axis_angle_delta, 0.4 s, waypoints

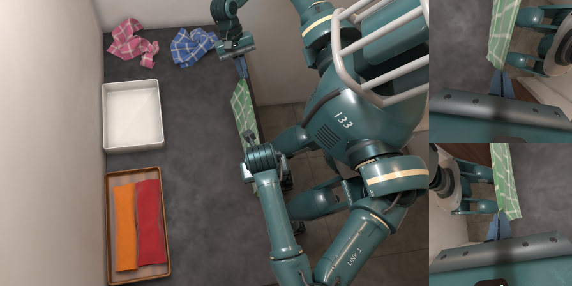R 274 -231 210, -29 49 -82, 95 8 -29, 2. L 274 109 210, -28 -10 -95, -96 1 28, 2. Camera 511 372 1063, -12 -40 -91, -99 15 6

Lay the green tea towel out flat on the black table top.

right position: 11.9 0.1 -10.8; rotation: -0.96 0.09 0.28 4.3; gripper: 0.1
left position: 11.9 0.2 -10.7; rotation: 0.57 0.82 -0.01 1.4; gripper: 0.0
